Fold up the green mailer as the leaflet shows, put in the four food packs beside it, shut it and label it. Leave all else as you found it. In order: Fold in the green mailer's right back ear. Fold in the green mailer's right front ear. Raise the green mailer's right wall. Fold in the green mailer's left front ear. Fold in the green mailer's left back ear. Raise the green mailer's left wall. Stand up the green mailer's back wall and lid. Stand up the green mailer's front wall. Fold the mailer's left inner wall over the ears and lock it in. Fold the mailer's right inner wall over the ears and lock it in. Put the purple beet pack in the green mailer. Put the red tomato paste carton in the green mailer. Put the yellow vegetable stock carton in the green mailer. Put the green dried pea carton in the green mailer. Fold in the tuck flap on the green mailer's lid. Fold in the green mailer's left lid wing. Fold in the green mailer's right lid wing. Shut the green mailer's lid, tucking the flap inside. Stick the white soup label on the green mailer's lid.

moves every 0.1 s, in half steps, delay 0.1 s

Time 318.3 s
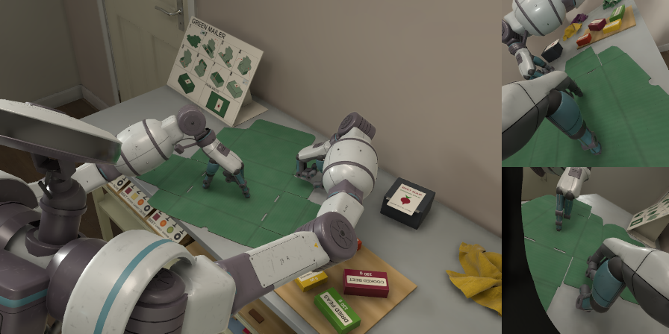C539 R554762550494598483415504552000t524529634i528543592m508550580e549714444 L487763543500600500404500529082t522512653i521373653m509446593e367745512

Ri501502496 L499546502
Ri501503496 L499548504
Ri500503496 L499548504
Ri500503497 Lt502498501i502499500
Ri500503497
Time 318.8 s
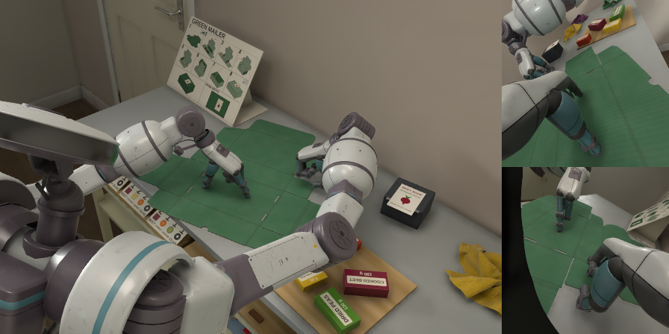C539 R553762549494599484415504552000t524529634i529547585m508550580e549714444 L487763542501600501404501529082t520512652i521374653m509446593e367746512

R503506505i501503497 Lt502497501
R505518507499502502500i501503497 L500552503
R506534505 Li502500500
R505532507 Lt502496501i502501500
R505518507 Li502503501
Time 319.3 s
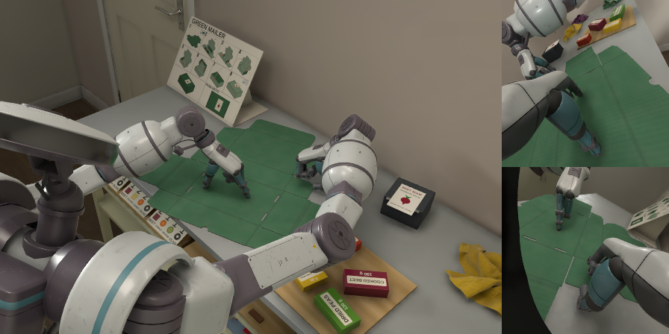C539 R553764549494598483415504553001t524529634i530552580m508550580e548715444 L487763542501600501404501529083t521513652i521374653m509446593e367746512

L498554503i502504502
Lt502494502i502506502
Li502508502
Lt502493502i502509502
R502508507
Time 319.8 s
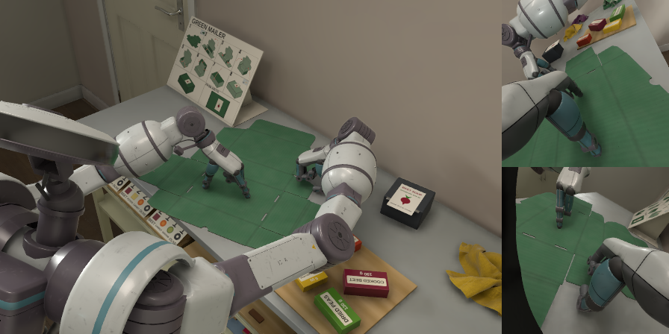C539 R554766549494598484415504553001t524529634i530552580m508550580e548716444 L487763542501600501404501529083t521513652i521375654m509446593e367746512

R504510508 L498552503i503511503
R506512512 Lt503491503i503512503
Li503514503
R504508508 Lt503490503i503515503
Lt502490503
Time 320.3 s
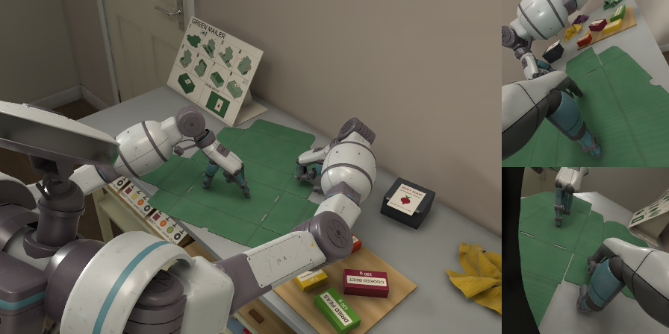C539 R554767550494598483415503553001t524529634i530552580m508550580e547715445 L487763542502600501404501529083t521514652i522375654m509446593e367746511

Lt502489503
R502506504 Lt502488503
R502508504
R502512504 Lt502487503
R502514504
R503506505 Lt503486504
